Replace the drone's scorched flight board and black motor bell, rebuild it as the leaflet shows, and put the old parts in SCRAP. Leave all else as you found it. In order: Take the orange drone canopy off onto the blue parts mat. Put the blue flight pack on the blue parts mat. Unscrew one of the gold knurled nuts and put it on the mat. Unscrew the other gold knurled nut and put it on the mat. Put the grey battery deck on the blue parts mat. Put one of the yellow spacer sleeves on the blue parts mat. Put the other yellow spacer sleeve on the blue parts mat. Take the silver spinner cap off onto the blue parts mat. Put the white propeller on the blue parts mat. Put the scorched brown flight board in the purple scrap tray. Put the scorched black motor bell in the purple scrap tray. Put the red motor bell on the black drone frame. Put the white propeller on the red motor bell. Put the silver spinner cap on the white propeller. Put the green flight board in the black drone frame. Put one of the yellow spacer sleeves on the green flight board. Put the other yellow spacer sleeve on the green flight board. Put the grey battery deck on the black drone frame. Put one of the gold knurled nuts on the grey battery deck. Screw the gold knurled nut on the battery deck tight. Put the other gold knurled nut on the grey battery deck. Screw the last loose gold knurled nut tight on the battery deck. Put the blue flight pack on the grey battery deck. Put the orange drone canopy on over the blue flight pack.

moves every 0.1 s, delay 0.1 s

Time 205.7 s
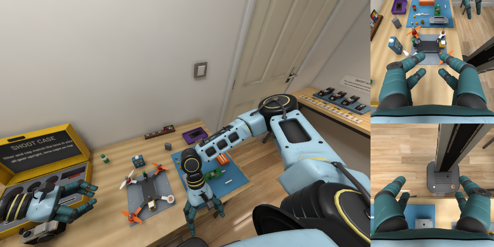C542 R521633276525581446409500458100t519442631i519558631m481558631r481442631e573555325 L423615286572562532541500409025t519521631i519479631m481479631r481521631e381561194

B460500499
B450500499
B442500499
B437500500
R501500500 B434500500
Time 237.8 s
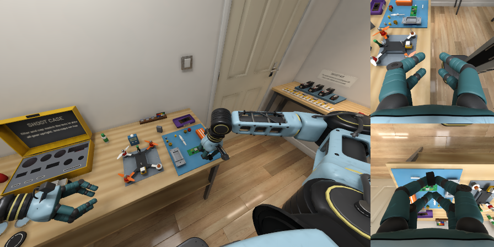C541 R528619334494599513410500457004t519491630i519511631m481506632r481495632e606556303 L422615287572562532541500409025t519521631i519479631m481479631r481521631e382562192

B558500500
L501499499 B555500500
B550500500
B544500500
B537500500
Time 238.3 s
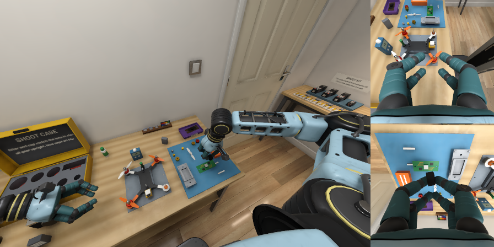C542 R529619334494599513410500457004t519491630i519511631m481506632r481495632e606556303 L423615286572562532541500409025t519521631i519479631m481479631r481521631e382561192

B529500500
B521500500
B511500500
hold
hold
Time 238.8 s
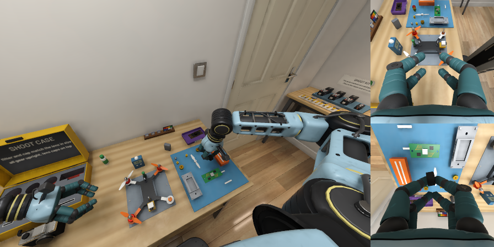C542 R529619333494599513410500457004t519491630i519511631m481506632r481495632e606555304 L423615286572562532541500409025t519521631i519479631m481479631r481521631e381561193

hold
hold
hold
hold
hold
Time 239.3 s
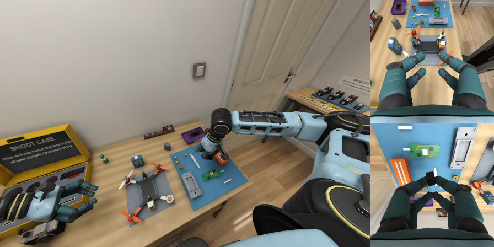C542 R528619334494599513410500457004t519491630i519511631m481506632r481495632e605556306 L423615287572562532541500409025t519521631i519479631m481479631r481521631e381562195

hold
R503503508
R505507519
R509513534501500500500
R512517545
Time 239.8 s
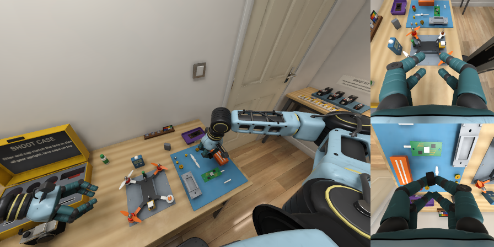C541 R529620339494599513410500457004t519491630i519511631m481506632r481495632e604556306 L423615287572562532541500409025t519521631i519479631m481479631r481521631e381562195

R512521554502501501500
R509522558503501501500
R504522560504501501500
R499523560504501501500
R492522559504501501500
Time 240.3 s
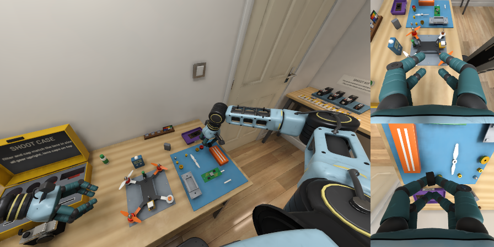C541 R533630363493599515409500458004t519491630i519511631m481506632r481495632e599559311 L423615287572562532541500409025t519521631i519479631m481479631r481521631e381562195

R486522557e460510525
R479520555504500501500e453511525
R475520553504501501500e447514523
R476520547e447514518
R480520539503501501500
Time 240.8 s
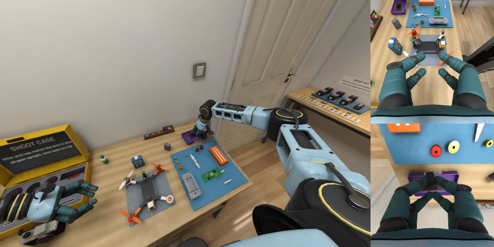C542 R525640388492598518409500459004t519491630i519511631m481506632r481495632e581564321 L423615287572562532541500409025t519521631i519479631m481479631r481521631e381561194

R485518527
R491515516
R496510506
hold
hold
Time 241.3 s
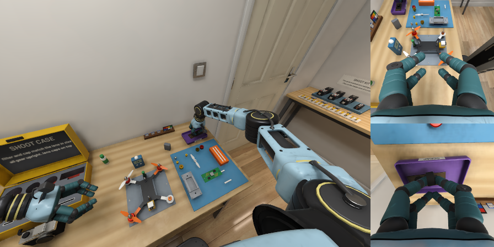C542 R520646397491598520409500460004t519491630i519511631m481506632r481495632e566569325 L423615286572562532541500409025t519521631i519479631m481479631r481521631e381561194

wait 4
R501499498
hold
hold
hold
R497503500
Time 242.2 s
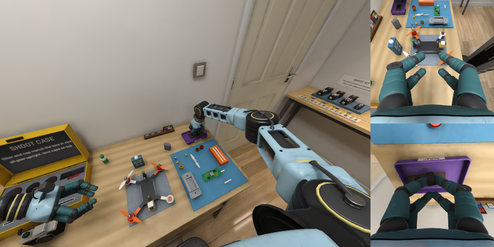C542 R520646397491597521409500460004t519491630i519511631m481506632r481495632e566569325 L423615286572562532541500409025t519521631i519479631m481479631r481521631e381561194

R495508500
R494513500
R497515500
R498515500
R500513499
